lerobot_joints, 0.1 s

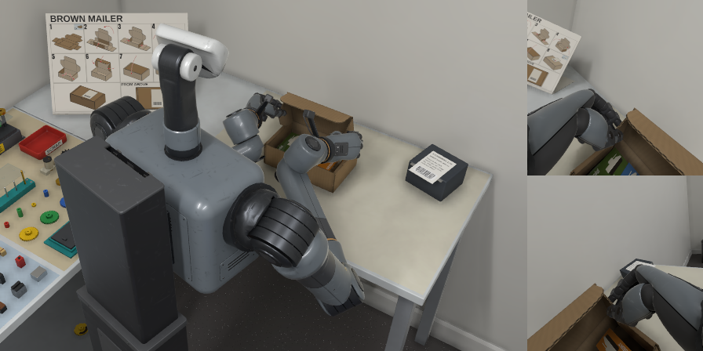R joints 26 15 -52 100 -31 -72 139, 616 33 955, 68 54 -50, 62 -78 1, 1, tips 17 38 123, 24 57 126, 6 54 123, -14 43 56. L joints -3 14 -21 118 -38 -64 122, 582 231 955, 82 -27 -50, -32 -95 -1, 2, tips 16 -38 123, 24 -58 125, 6 -55 125, -14 -43 56. Torso joints 648. Base. Camera -531 -719 2035, 55 50 -67, 68 -73 2
{"right_j1.pos": 25.6, "right_j2.pos": 14.7, "right_j3.pos": -51.7, "right_j4.pos": 99.6, "right_j5.pos": -30.8, "right_j6.pos": -71.8, "right_j7.pos": 138.6, "right_grip.pos": 1, "right_thumb_x.pos": 16.7, "right_thumb_y.pos": 37.8, "right_thumb_z.pos": 123.4, "right_index_x.pos": 24.4, "right_index_y.pos": 57.4, "right_index_z.pos": 125.8, "right_middle_x.pos": 5.6, "right_middle_y.pos": 53.8, "right_middle_z.pos": 123.4, "right_ring_x.pos": -13.6, "right_ring_y.pos": 42.9, "right_ring_z.pos": 55.9, "left_j1.pos": -3.4, "left_j2.pos": 14.0, "left_j3.pos": -21.3, "left_j4.pos": 117.9, "left_j5.pos": -37.7, "left_j6.pos": -63.6, "left_j7.pos": 122.1, "left_grip.pos": 2, "left_thumb_x.pos": 16.0, "left_thumb_y.pos": -38.1, "left_thumb_z.pos": 123.5, "left_index_x.pos": 24.5, "left_index_y.pos": -57.7, "left_index_z.pos": 124.8, "left_middle_x.pos": 5.6, "left_middle_y.pos": -54.6, "left_middle_z.pos": 124.9, "left_ring_x.pos": -13.6, "left_ring_y.pos": -43.0, "left_ring_z.pos": 56.0, "t1.pos": 648.4, "forward.pos": 0.0, "left.pos": 0.0, "turn_left.pos": 0.0}

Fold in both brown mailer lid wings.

{"right_j1.pos": 22.5, "right_j2.pos": 16.0, "right_j3.pos": -53.3, "right_j4.pos": 99.4, "right_j5.pos": -34.4, "right_j6.pos": -67.5, "right_j7.pos": 142.7, "right_grip.pos": 0, "right_thumb_x.pos": 17.3, "right_thumb_y.pos": 53.2, "right_thumb_z.pos": 117.6, "right_index_x.pos": 23.0, "right_index_y.pos": 44.3, "right_index_z.pos": 121.1, "right_middle_x.pos": 5.6, "right_middle_y.pos": 49.4, "right_middle_z.pos": 121.3, "right_ring_x.pos": -13.4, "right_ring_y.pos": 42.4, "right_ring_z.pos": 56.3, "left_j1.pos": -7.9, "left_j2.pos": 13.7, "left_j3.pos": -22.2, "left_j4.pos": 116.9, "left_j5.pos": -41.3, "left_j6.pos": -57.1, "left_j7.pos": 127.0, "left_grip.pos": 0, "left_thumb_x.pos": 16.2, "left_thumb_y.pos": -53.7, "left_thumb_z.pos": 117.5, "left_index_x.pos": 24.0, "left_index_y.pos": -46.5, "left_index_z.pos": 121.9, "left_middle_x.pos": 5.6, "left_middle_y.pos": -45.2, "left_middle_z.pos": 120.1, "left_ring_x.pos": -13.4, "left_ring_y.pos": -43.1, "left_ring_z.pos": 56.0, "t1.pos": 647.9, "forward.pos": 0.0, "left.pos": 0.0, "turn_left.pos": 0.0}
